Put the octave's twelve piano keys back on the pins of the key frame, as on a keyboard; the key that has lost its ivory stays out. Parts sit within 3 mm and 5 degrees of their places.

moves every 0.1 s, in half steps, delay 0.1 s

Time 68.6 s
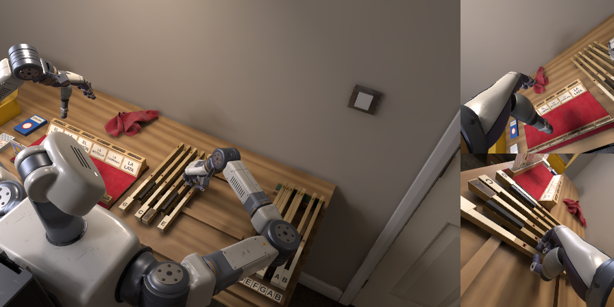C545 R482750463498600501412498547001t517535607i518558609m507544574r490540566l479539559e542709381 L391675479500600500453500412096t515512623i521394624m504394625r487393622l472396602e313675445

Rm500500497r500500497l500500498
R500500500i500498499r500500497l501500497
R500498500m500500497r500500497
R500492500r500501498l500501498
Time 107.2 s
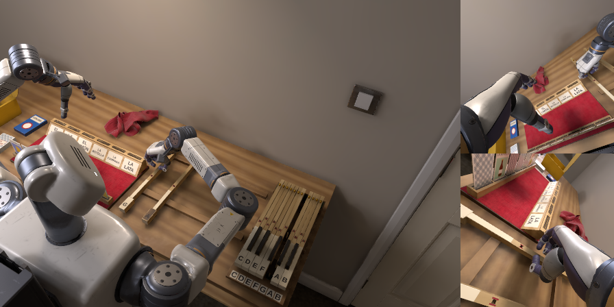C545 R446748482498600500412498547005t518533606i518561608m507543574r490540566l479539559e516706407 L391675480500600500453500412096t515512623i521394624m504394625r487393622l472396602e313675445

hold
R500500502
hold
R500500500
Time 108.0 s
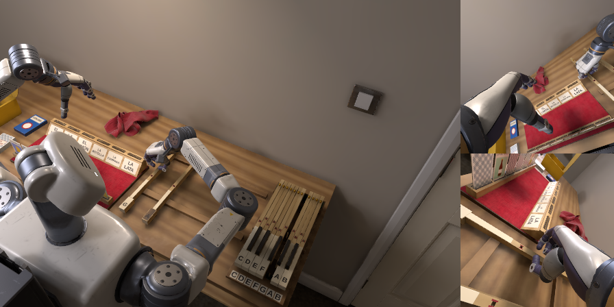C545 R446748482498600501412498548005t518533606i518561608m507543574r490540566l479539559e516707407 L391675479500600500453500412096t515512623i521394624m504394625r487393622l472396602e313675445

R500512498
hold
hold
hold
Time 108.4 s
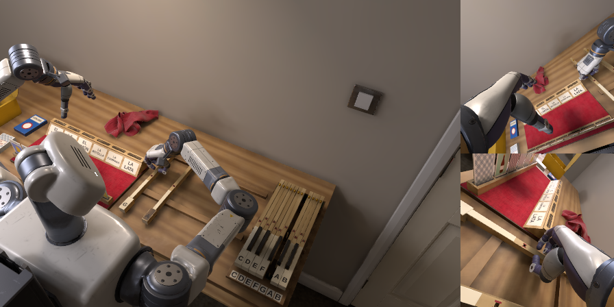C545 R446751482498600500412498548005t518533606i518561608m507543574r490540566l479539559e516708406 L391675479500600500453500412096t515512623i521394624m504394625r487393622l472396602e313675445

Rt500505500i500495500
hold
Ri500495500
Rt500499499i500499499
Rt500500499i500498498m500500498r500501498l500500499
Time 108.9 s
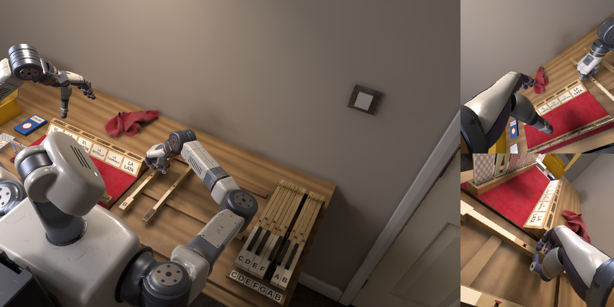C545 R446750482498600501412498548001t518535607i518558609m507543574r490540566l479539559e516708406 L391675479500600500453500412096t515512623i521394624m504394625r487393622l472396602e313675445

Rt500501498i500497498m500500497r500500497l500500498
R500498500t500502499m500500497r500500497l500500497
R500496500m500500497r500500497
R500482500m500500497r500501498l500501498
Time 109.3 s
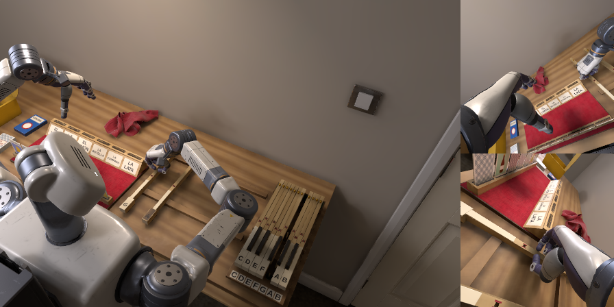C545 R446750482498600500412498548001t518534606i518558608m507543571r490540563l479539557e516708406 L391675479500600500453500412096t515512623i521394624m504394625r487393622l472396602e313675445

R500464500
R500448502
R500438500
R500448500
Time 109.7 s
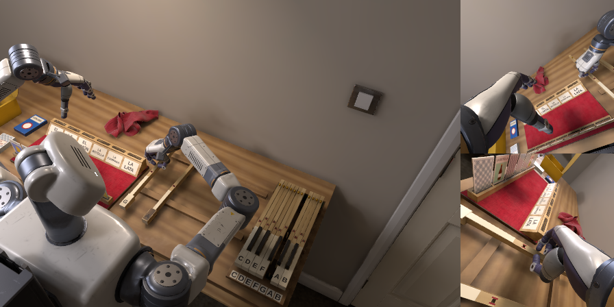C545 R446743482498600500412498548001t518534606i518558608m507543569r490541562l478540555e517705407 L391675479500600500453500412096t515512623i521394624m504394625r487393622l472396602e313675445

R500472500
R500492500
hold
hold
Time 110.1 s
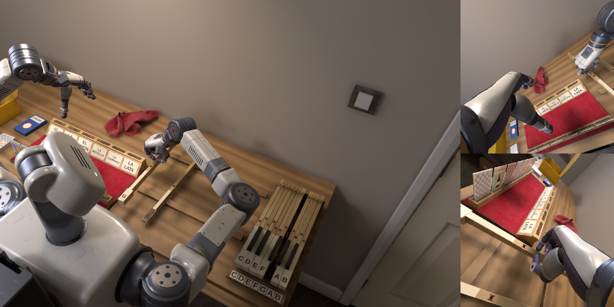C545 R446738482498600500412498548001t518534606i518558608m507543569r490541562l478540555e517702407 L391675479500600500453500412096t515512623i521394624m504394625r487393622l472396602e313675445

R513496492
R532490482
R561482467e555492466
R583478455e571492450
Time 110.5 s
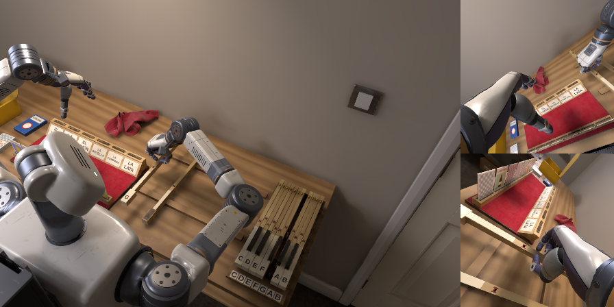C545 R450736480498600501412498548001t518534606i518558608m507543569r490541562l478540555e519702406 L391675480500600500453500412096t515512623i521394624m504394625r487393622l472396602e313675445

R599480447e578492439
R602488444
R604496444
R606500442
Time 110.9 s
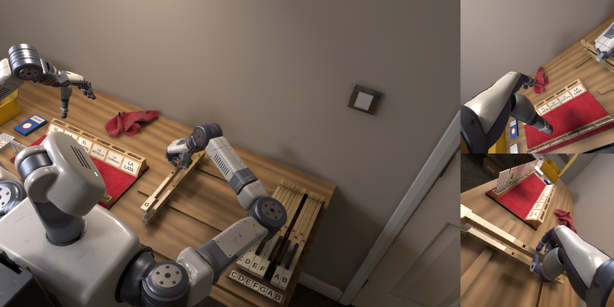C545 R470733469498600501412498548001t518534606i518558608m507543569r490541562l478540555e534701394 L391675479500600500453500412096t515512623i521394624m504394625r487393622l472396602e313675445

R606500444
R606500442498500498500
R604498444e546494424
R602500444e544488421
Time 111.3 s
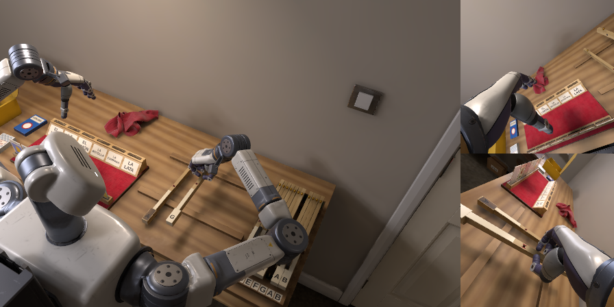C545 R491733458499600501412498548001t518534606i518558608m507543569r490541562l478540555e546703379 L391675479500600500453500412096t515512623i521394624m504394625r487393622l472396602e313675445

R604500444498502500500
R604500444
R604500444
R604500444
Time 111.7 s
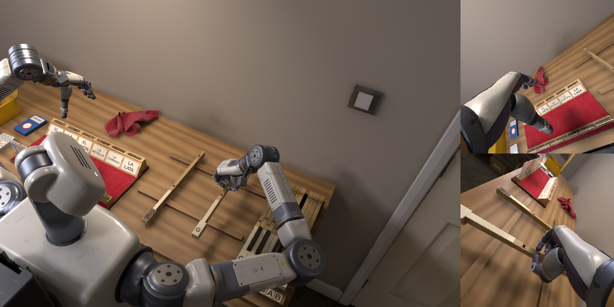C545 R512733447498600500413499549001t518534606i518558608m507543569r490541562l478540555e554701363 L391675479500600500453500412096t515512623i521394624m504394625r487393622l472396602e313675445

R604500444
R604500444
R606500442e511486440
R604500442e510480447
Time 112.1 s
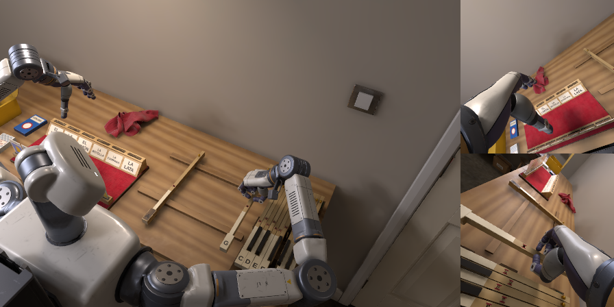C545 R533733436498600500413499549001t518534606i518558608m507543569r490541562l478540555e557701349 L391675479500600500453500412096t515512623i521394624m504394625r487393622l472396602e313675445

R604498444
R601500447
R593504451
R580510457
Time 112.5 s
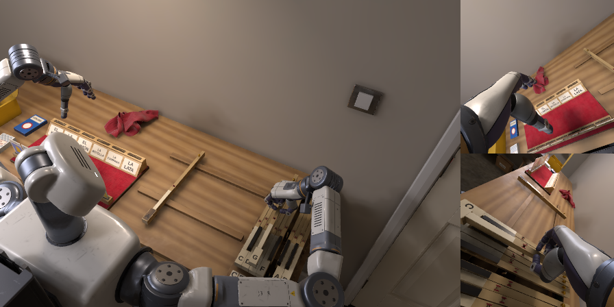C545 R554733425498600500413499549001t518534606i518558608m507543569r490541562l478540555e559698339 L391675479500600500453500412096t515512623i521394624m504394625r487393622l472396602e313675445

R551512472
R527512485
hold
hold
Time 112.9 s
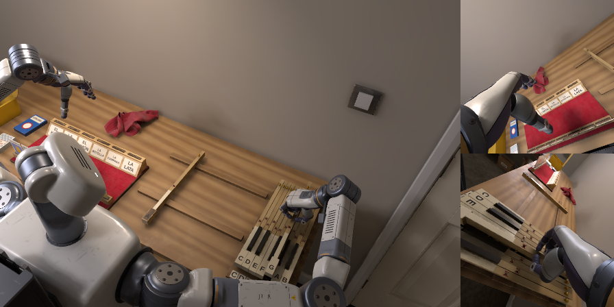C545 R563736419498600500413499549001t518534606i518558608m507543569r490541562l478540555e559698336 L391675479500600500453500412096t515512623i521394624m504394625r487393622l472396602e313675445

hold
Rt501503499i500499500r500500499
hold
R500504500
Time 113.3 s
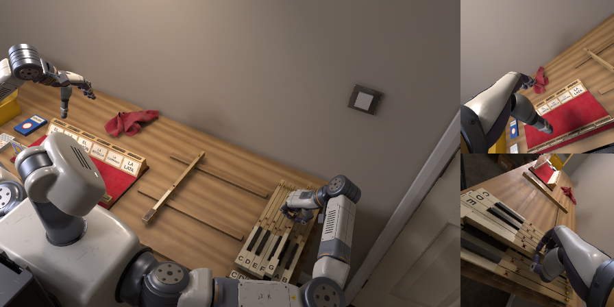C545 R563736419499600500413499549001t518535606i518558608m507543569r490541561l478540555e559698336 L391675479500600500453500412096t515512623i521394624m504394625r487393622l472396602e313675445

R500508500
R500516500502502500500i500497499
R500520500
R500524500
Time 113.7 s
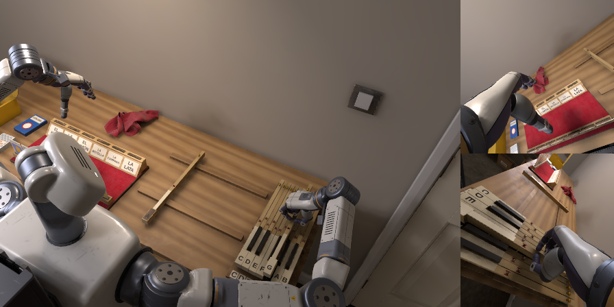C545 R563738420499600500413499549001t518535606i518558609m507543569r490541561l478540555e559698336 L391675480500600500453500412096t515512623i521394624m504394625r487393622l472396602e313675445

R500524500
R500524500498500502500
R502528500496500502500
R502524500
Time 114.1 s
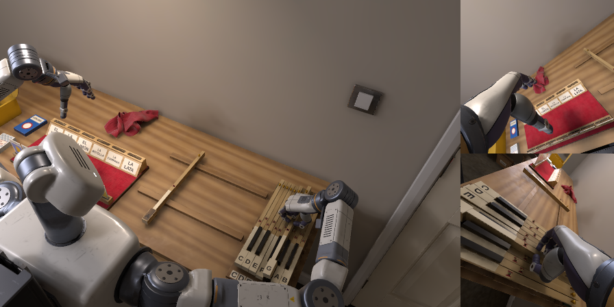C545 R563742420498600500413498549001t518534606i518558608m507543569r490541561l478540555e559700336 L390675479500600500453500412096t515512623i521394624m504394625r487393622l472396602e313675445

R502512500498500500500
hold
hold
hold
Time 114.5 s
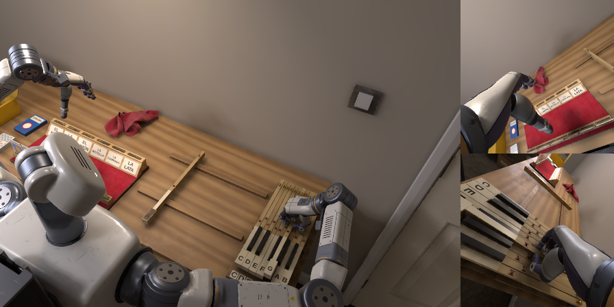C545 R563744419498600499413499549001t518534606i518558609m507543569r490541561l478540555e558701336 L391675479500600500453500412096t515512623i521394624m504394625r487393622l472396602e313675445

R502496500514498502500
R500492498527498503500
R500496498522500502500
R500502498510500501500
